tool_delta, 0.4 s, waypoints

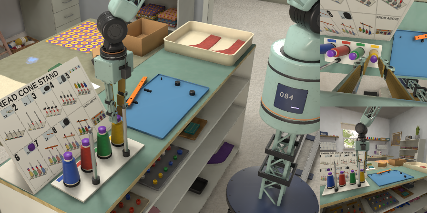R -153 783 1165, 0 100 0, 54 0 84, 38. Base. Camera 931, 0 54 84, 100 -1 0

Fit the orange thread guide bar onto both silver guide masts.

R500502492500500500499 B500500500
